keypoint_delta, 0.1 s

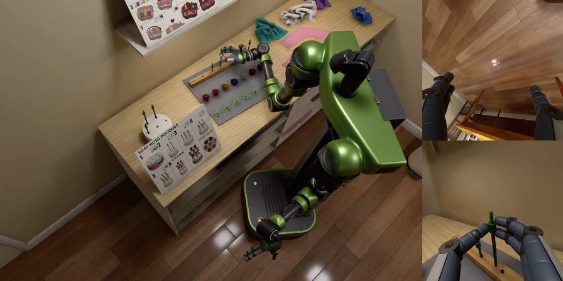R 77 1370 1307, -94 10 33, 33 0 94, 7, tips 0 -14 144, 12 12 146, -12 9 146. L 250 1562 191, -30 88 -37, 94 33 2, 126, tips 0 75 145, 12 -74 147, -12 -74 147. Base. Camera 2367, 1 88 47, 100 -1 0

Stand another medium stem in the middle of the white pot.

R469491462500500490492500478t500514494i500489496m500489495 L500500500500500500500500500 B500500500
